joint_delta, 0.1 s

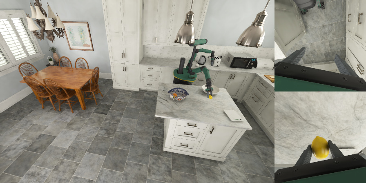R joints 62 46 -25 66 36 47 -35, 254 -833 136, 24 -40 -88, 87 49 1, 54. L joints 17 6 18 92 5 68 -26, 505 166 293, 25 -12 -96, 43 90 0, 102. Torso joints 663. Base. Camera -561 -2625 1355, -17 80 -57, 98 20 -1

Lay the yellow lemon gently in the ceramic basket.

R497449476500479549536495 L500498500501501500499500 B500500500
